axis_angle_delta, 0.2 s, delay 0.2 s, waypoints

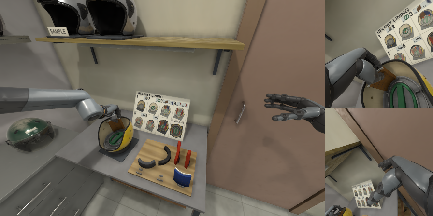R 477 -394 384, 46 86 -23, 89 -45 10, 96, tips 17 -13 122, 29 106 124, 6 107 125, -18 107 121. L 689 247 174, 25 -4 -97, -96 8 -25, 8, tips 17 -34 123, 25 -59 124, 6 -57 125, -14 -43 56. Base. Camera 139 -2 612, 83 -2 -55, -2 -100 0

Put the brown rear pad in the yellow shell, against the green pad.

right position: 0.0 0.0 0.0
left position: 0.0 0.0 -1.0; rotation: -0.01 0.58 -0.81 1.0; gripper: 0.0; thumb: 0.1 -1.0 -0.3; index: 0.0 0.4 -0.2; middle: 0.0 0.6 -0.3; ring: 0.0 0.0 0.0
base: 0.0 0.0 0.1
